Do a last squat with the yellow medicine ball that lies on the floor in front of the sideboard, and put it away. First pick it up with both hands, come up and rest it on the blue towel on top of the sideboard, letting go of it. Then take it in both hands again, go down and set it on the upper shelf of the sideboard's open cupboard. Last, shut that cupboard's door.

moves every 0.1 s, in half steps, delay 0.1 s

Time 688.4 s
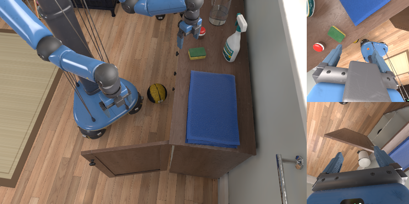C561 R463697349500600500579500561094e399656393 L540701443500600500421500439094e472667475

hold
R503504504 L501506506500496498500
R505510507502502498500 L500516514497492496500
R510520513503506493500 L500530526497482494500
R515530520503510491500 L498544539495474493500
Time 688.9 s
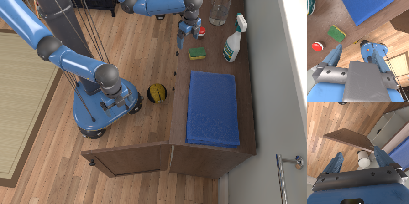C561 R464698350501600501580498560094e399656394 L540704445502600499424501435094e470668476

R519540529505512491500 L494554556493464491500
R522546537507516491500 L489562573491454493500
R521546543509518493500 L484562581492448499500
R518542550511518494500 L479556586492446503500
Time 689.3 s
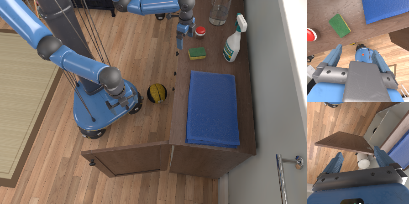C561 R468708357508600505586491550094e397659397 L539716458507600495447499415094e461672483

R514540552512518496500 L475552589493446507500
R514538550512518498500 L472548591493444509500
R512538553512518500500 L470544592494442511500
R511536555512520502500 L468542592496442513500
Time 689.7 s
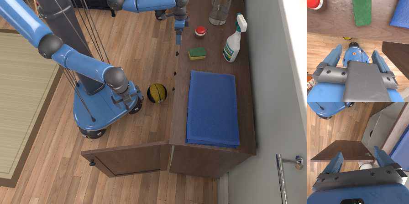C561 R472717368511599512592485537094e396661400 L533728478504600491488492401094e452674489

R509534555512520502500 L466540592496442515500
R509532555512518502500 L464538593496442515500
R509532557512518502500 L464536593498442514500
R509532555512520502500 L464536593499442516500
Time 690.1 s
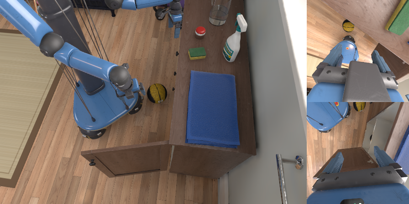C561 R474725381512597520596484521094e396662404 L526737499498599488534490407094e449674492

R507534556512520502500 L464534593499442516500
R507532558513520504500 L462532593500442516500
R507530558511520504500 L462532591500442516500
R506530554511518504500 L461532589500442516500
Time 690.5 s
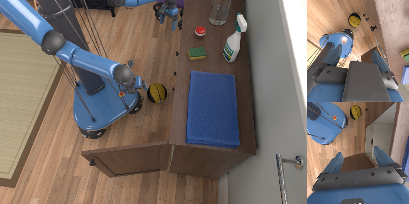C561 R476732394513595527599486504094e395663407 L517745520491598484573495432094e450674495

R506528550511516504500 L464528582502446516500
R505520544509516503500 L470522569502454514500
R503516534507512503500 L478516552502464510500
R501512522505508503500 L483510535503476506500
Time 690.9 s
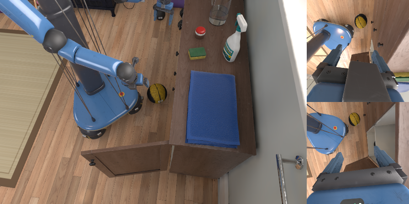C561 R477738404513594532599489490094e396663410 L510751537488597480594504465094e455673502

R502506510 L491504520503488504500
R500502502502500500500
L498500500
R500498500 L500500500500500500500
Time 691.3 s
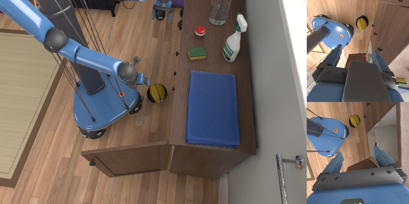C561 R477739406513593534599490488094e396663411 L508752540487597480596507473094e456672504

hold
L500498500
hold
L500500500
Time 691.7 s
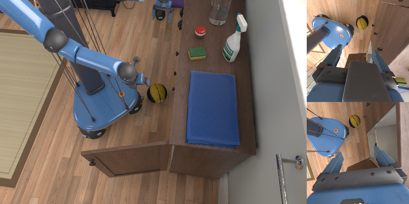C561 R477739407513593534599490488094e396663411 L508752540487597479596507473094e456672504

R498504500 L500504500
R500510500e498512500 L500510500e500510500
R500516500e498520500 L500516500e500520500
R500520500e498526500 L500520500e500524498
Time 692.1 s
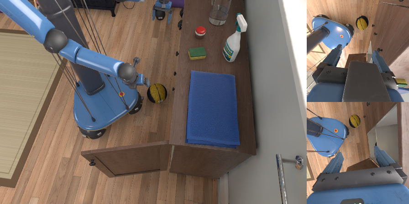C561 R477741407513593534599490488094e396664411 L508754540487597479596507473094e456673504

R500528500e498530500 L500526500e500528500
R500534500e500536500 L500534500e500536500
R500538500e500540500 L500540500e500540500
R500544500e500540500 L500544500e500540500
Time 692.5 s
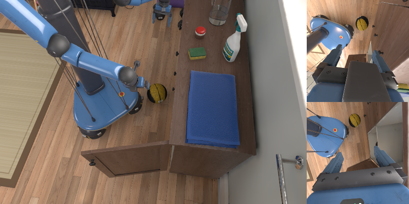C561 R477748407513593534599490488094e396670411 L508761540487597479596507473094e456680504

R500550500e502538500 L500550500e502540502
R500550500e504538499 L500550500e502540502
R500542500e500540500 L500542500e500540500
R500536500e498540500 L500536500e498540498
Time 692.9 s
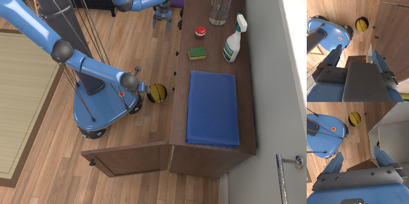C561 R477759407513593534599490488094e397679411 L508772540487597479596507473094e457689505

R500536498e498540500 L498536500e498540498
R500540498e500540500 L498538500e500540500
R500540500e500540500 L500540500e500540500
R500540500e500540500 L500542500e500540500
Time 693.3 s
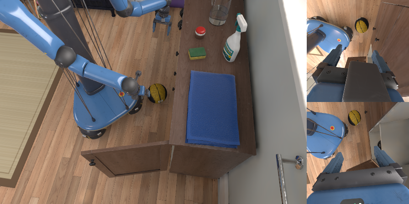C561 R477768406513593534599490488094e397688411 L508780540487597479596507473094e456698505

R500538500e498542500 L500538500e500540500
R500540500e498542500 L500538500e500540500
R500540500e498542500 L500540500e500540500
R500540500e500542500 L500542500e500540500
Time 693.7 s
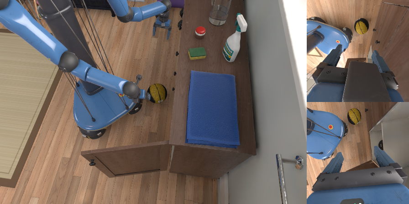C561 R477777406513593534599490488094e397697411 L508790540487597479596507473094e456707505

R500540500e498542500 L500540500e500540500
R500542500e500540500 L500540500e500540500
R500540500e500540500 L500540500e500540500
R500538500e498542500 L500538500e500540500
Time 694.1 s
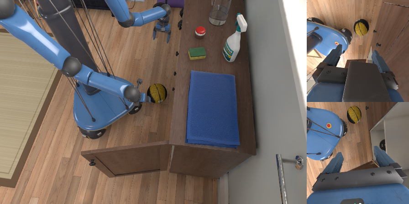C561 R477786406513593534599490488094e397706411 L508799540487597479596507473094e456716505

R500542500e498542500 L500540500e500540500
R498542500e498542500 L498540500e500540500
R500538500e498542500 L500538500e500540500
R500540500e500540500 L500540500e500540500
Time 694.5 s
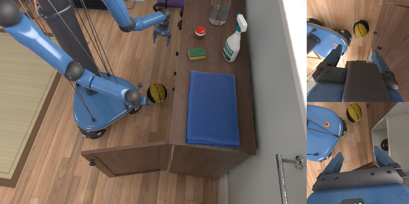C561 R477795406513593534599490488094e397716411 L508808540487597479596507473094e456725505

R500540500e500540500 L500540500e500540500
R500536500e498542500 L500538500e500540500
R500538500e498542500 L500540500e500540500
R500542500e500540500 L500542500e500540500
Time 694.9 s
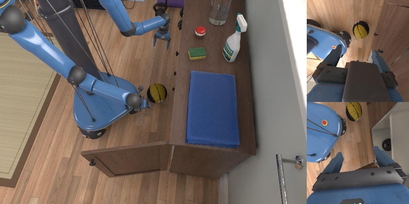C561 R477804406513593534599490488094e397725411 L508817540487597479596507473094e456734505

R500542500e500540500 L500542500e500540500
R500538500e498542500 L500538500e500540500
R500540500e498542500 L500540500e500540500
R500542500e500542500 L498540500e500540500
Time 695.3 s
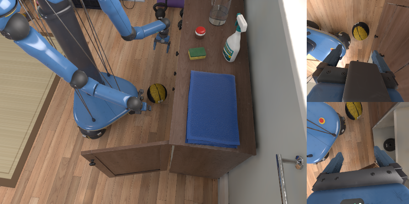C561 R477813406513593534599490488094e397734411 L508826540487597479596507473094e456744505

R500538500e498542500 L500538500e500540500
R500538500e498542500 L500540500e500540500
R500542500e500540500 L500542500e500540500
R500540500e500540500 L500540502e500540500
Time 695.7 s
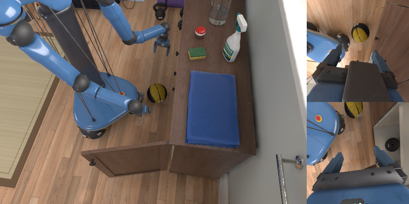C561 R477823406513593534599490488094e397743411 L508835540487597479596507473094e456753505

R500538500e498542500 L500538502e500540500
R500542500e498542500 L500540500e500542500
R500542500e498542500 L500540498e500542498
R500536500e498542500 L500536500e498542498
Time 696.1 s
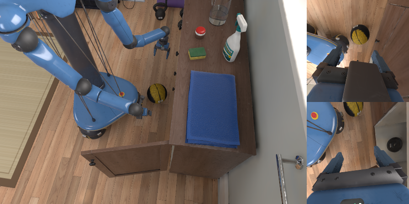C561 R477832406513593534599490488094e397752411 L508845540487597479596507473094e456762505

R500528500e494544503 L500530500e498542498
R500524500e496536503 L498524500e498534498
R500518500e498522500 L498518500e500520498
R500510500e500510500 L500510500e500508500
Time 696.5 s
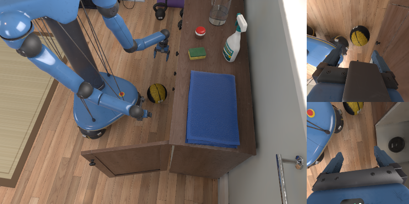C561 R477838406513593534599490488094e396762411 L508851540487597479596507473094e456771504

hold
R498502500 L500502500
hold
R500502500
hold
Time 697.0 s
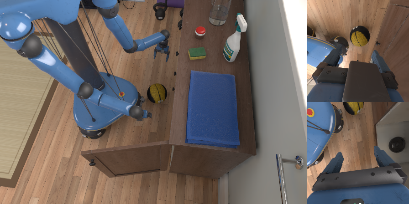C561 R477839406513593534599490488094e396763411 L508852540487597479596507473094e456772504

hold
R500504500 L500504500
R500510500e498512500 L500510500e500510500
R500516500e498522500 L500518500e500520500
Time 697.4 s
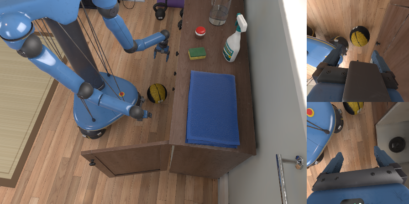C561 R477840406513593534599490488094e397763411 L508852540487597479596507473094e456772504

R500524500e498528500 L500524500e500528500
R500532500e498534500 L500530500e500532500
R500540500e498540500 L500538500e500538500
R500544500e500542500 L500544500e500540500
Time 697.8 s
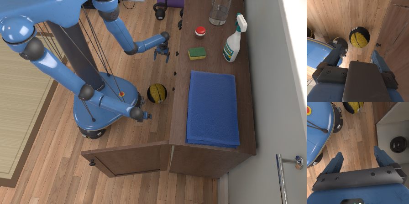C561 R477845406513593534599490488094e396769411 L508858540487597479596507473094e456778504

R500550500e502540500 L500550500e502540502
R500550500e502538500 L500550500e502540502
R500542500e500540500 L500544500e500540500
R500540500e500540500 L500542500e500540500
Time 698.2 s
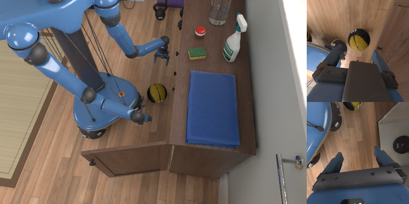C561 R477856406513593534599490488094e397778411 L508869540487597479596507473094e456787505

R500538500e498540500 L500538500e500540500
R500538500e498540500 L500538500e500540500
R500540500e500540500 L500540500e500540500
R500540500e498542500 L500538500e500540500
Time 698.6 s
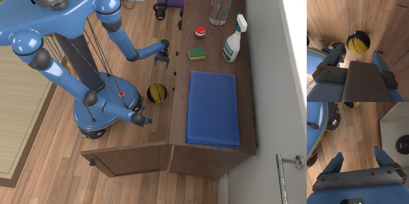C561 R477865406513593534599490488094e397787411 L508878540487597479596507473094e456796505

R500540500e498542500 L500538500e500540500
R500542500e500540500 L498542500e500540500
R500540500e500540500 L498542500e500540500
R500538500e498542500 L500538500e500540500
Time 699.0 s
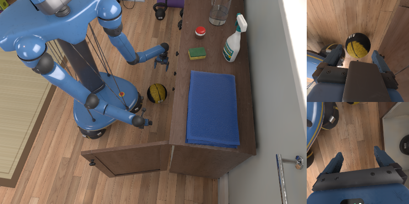C561 R477874406513593534599490488094e397796411 L508887540487597479596507473094e456805505

R500540500e498542500 L500540500e500540500
R500540500e498542500 L500540500e500540500
R500540500e500540500 L500540500e500540500
R500540500e498540500 L500540500e500540500
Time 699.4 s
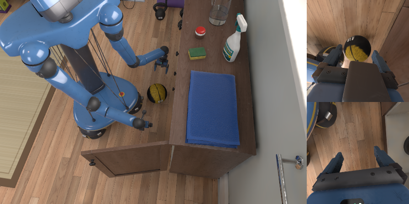C561 R477883406513593534599490488094e397805411 L508896540487597479596507473094e456815505

R500540500e500540500 L500540500e500540500
R500538500e498542500 L500538500e500540500
R500540500e498542500 L500538500e500540500
R500542500e500542500 L500540500e500540500
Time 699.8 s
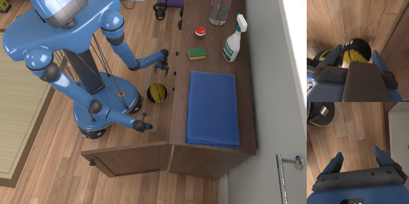C561 R477892406513593534599490488094e397814411 L508905540487597479596507473094e456824505

R500540500e500542500 L500540500e500540500
R500538500e498542500 L500540500e500540500
R500540500e498542500 L500540500e500540500
R500540500e500542500 L500540500e500540500
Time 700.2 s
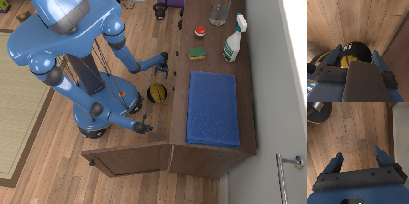C561 R477902406513593534599490488094e397823411 L508914540487597479596507473094e456833505

R500540500e498542500 L500540500e500540500
R500542500e500540500 L500542500e500540500
R500540500e500540500 L500540500e500540500
R500538500e498540500 L500538500e500540500
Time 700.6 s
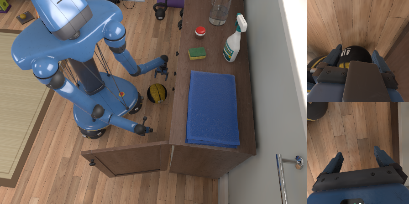C561 R477911406513593534599490488094e397832411 L508924540487597479596507473094e456842505

R500534500e496542501 L500534500e500540498
R500530500e496544501 L500528500e498542498
R500522500e496534501 L500522500e498532498
R500514500e498518500 L500514500e500518500
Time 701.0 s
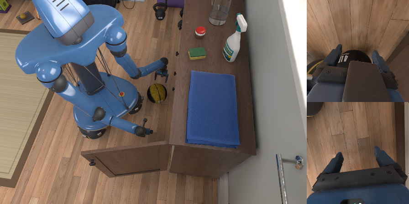C561 R477919406513593534599490488094e396842411 L508931540487597480596507473094e456851504

L500506500
hold
L500502500
hold
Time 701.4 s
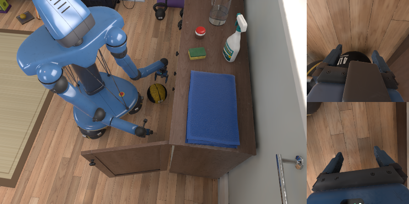C561 R477920406513593534599490488094e396844411 L508933540487597479596507473094e456854504

hold
R501504506500502500500 L495504497498496500500
R502508512502504502500 L488508490496492501500
R501510518504508501500 L481514483492486501500
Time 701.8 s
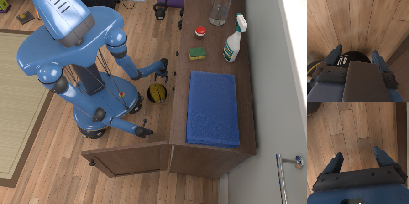C561 R477921407514593534599490487094e396844411 L508934540487597479596507474094e456854504

R503512522504510501500 L479516479490482502500
R502514526505508503500 L480516473490484502500
R502514526505508503500 L483514470492488499500
R502512524502510502500 L489510469493494497500
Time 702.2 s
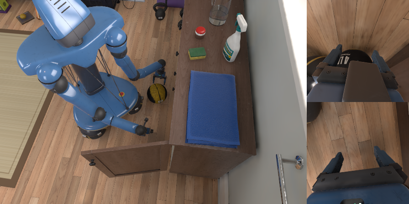C561 R478924412514592536598493481094e397844412 L503937535489595471599507485094e453854503

R501512522502508502500 L493502469493498497500
R501510520504506501500 L497492468496500499500
R501508518504506501500 L497484466496500499500
R500510516502506502500 L494474462496500499500
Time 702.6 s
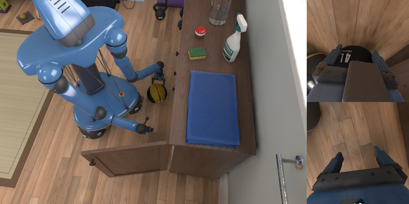C561 R478926417515592538597495475094e397844414 L502937529492594467599504488094e449855499

R503512518502506502500 L494468458498498498500
R503510520504508501500 L491462453497498496500
R501510522504508501500 L490460449497498496500
R499510522502508502500 L492464451496498499500
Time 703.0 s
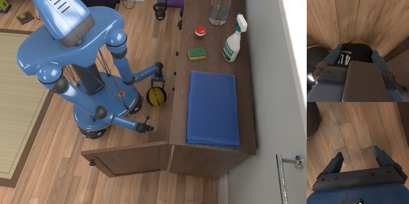C561 R479929421515591539595497470094e398844415 L500930520494593465599502489094e442856493

R501510520502506502500 L495474452496500499500
R501510518502506502500 L497480454498502498500
R500508516502506502500 L499484456498504498500
R500506514502504502500 L499486458496506499500
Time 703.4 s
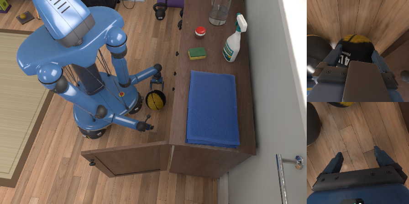C561 R479931425516590540594499465094e398844416 L499923509496593463599501489094e435856488

R502506512502504502500 L499486458496508499500
R500506512502504502500 L499486456496508501500
R500506514502504502500 L499486456496510501500
R500508516502506502500 L499486456496514501500
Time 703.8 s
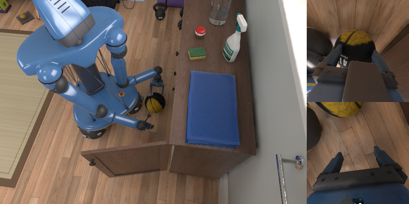C561 R479932429516590541592501461094e399843417 L499920499494592461599500484094e431856487

R501510518502506502500 L501488457496516499500
R499512520502506502500 L506496471497518496500
R500512524502508502500 L513506490499522492500
R500514526502508502500 L523522515498524484500
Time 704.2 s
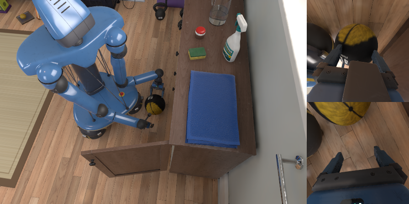C561 R479935433517589542590503457094e400843418 L499918491489591460596499472094e430856487

R500514526503506504500 L528538534497520480500
R502512524503506504500 L533556529496516476500
R499512522502506502500 L536574511495514470500
R497514521500506502500 L533590489493508469500
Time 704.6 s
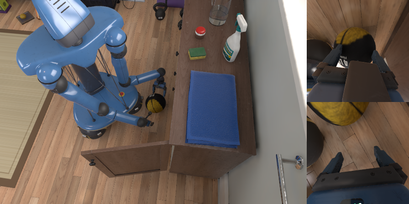C561 R479937439517589543588506453094e403841420 L505922497492592461589489456094e437856490

R501498494500498500500 L500502498500500500500
R502492486500496500500
R501496494
R498500502
